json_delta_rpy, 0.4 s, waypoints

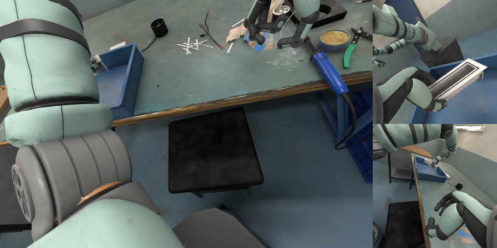R 474 171 165, -36 -4 -93, -5 100 -2, 10, tips 14 24 91, 14 56 91, 5 36 62. L 275 622 118, -26 -1 -97, 15 99 -5, 32, tips 12 -16 104, 17 -61 105, 4 -61 105. Camera 258 64 356, 17 54 -83, 67 -68 -30

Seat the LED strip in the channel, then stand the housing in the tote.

{"right": {"position": {"x": 0.0, "y": 0.2, "z": -0.1}, "thumb": {"thumb_x": 0.7, "thumb_y": -0.5, "thumb_z": -0.4}, "index": {"index_x": 0.7, "index_y": 0.0, "index_z": -0.2}, "middle": {"middle_x": 0.0, "middle_y": 0.0, "middle_z": -0.3}}, "left": {"position": {"x": 1.8, "y": 0.5, "z": -36.8}, "rotation": {"roll": 1.3, "pitch": -0.7, "yaw": -0.4}, "grip": 0.21, "thumb": {"thumb_x": 1.4, "thumb_y": -18.9, "thumb_z": -3.9}, "index": {"index_x": -0.2, "index_y": 11.8, "index_z": -2.8}, "middle": {"middle_x": 0.2, "middle_y": 7.3, "middle_z": -2.1}}}
